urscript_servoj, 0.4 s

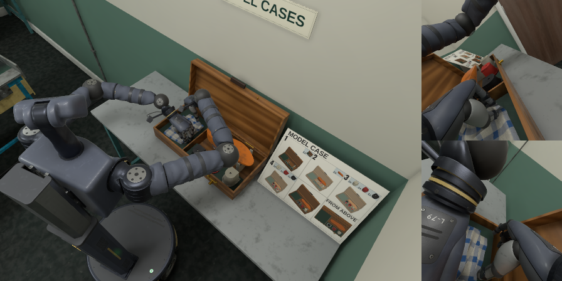R joints 83 46 -83 92 90 -56 -15, 594 -151 94, 5 -5 -100, 52 85 -2, 58, tips 15 -3 125, 15 96 126, 6 44 74, -10 41 66, -22 39 60. L joints 84 7 -98 80 127 -40 -55, 447 -186 58, -8 -27 -96, 26 93 -28, 1, tips 14 -35 124, 20 -50 125, 4 -52 126, -13 -50 122, -28 -51 110. Torso joints 607. Base. Camera -206 -612 1122, 54 24 -81, 41 -91 0
servoj([1.4541, 0.7993, -1.4521, 1.6095, 1.5788, -0.9805, -0.2671]) # right
rq_move(101) # right
set_thumb([0.015, -0.003, 0.125]) # right
set_index([0.015, 0.096, 0.126]) # right
set_middle([0.006, 0.044, 0.074]) # right
set_ring([-0.010, 0.041, 0.066]) # right
set_little([-0.022, 0.039, 0.060]) # right
servoj([1.4673, 0.1235, -1.7119, 1.3942, 2.2203, -0.6926, -0.9548]) # left
rq_move(252) # left
set_thumb([0.014, -0.035, 0.124]) # left
set_index([0.020, -0.050, 0.125]) # left
set_middle([0.004, -0.052, 0.126]) # left
set_ring([-0.013, -0.050, 0.122]) # left
set_little([-0.028, -0.051, 0.110]) # left
set_torso([0.607])
set_base([0.000, 0.000, 0.0000])

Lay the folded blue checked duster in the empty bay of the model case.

servoj([1.4539, 0.8003, -1.4518, 1.6095, 1.5797, -0.9803, -0.2684]) # right
set_index([0.015, 0.097, 0.126]) # right
set_middle([0.006, 0.044, 0.075]) # right
set_ring([-0.010, 0.041, 0.065]) # right
set_little([-0.021, 0.039, 0.060]) # right
servoj([1.4653, 0.1309, -1.7087, 1.4012, 2.2183, -0.6919, -0.9573]) # left
rq_move(175) # left
set_thumb([0.015, -0.023, 0.125]) # left
set_index([0.021, -0.068, 0.125]) # left
set_middle([0.004, -0.067, 0.126]) # left
set_ring([-0.013, -0.068, 0.122]) # left
set_little([-0.028, -0.070, 0.109]) # left
set_base([0.000, 0.000, 0.0001])
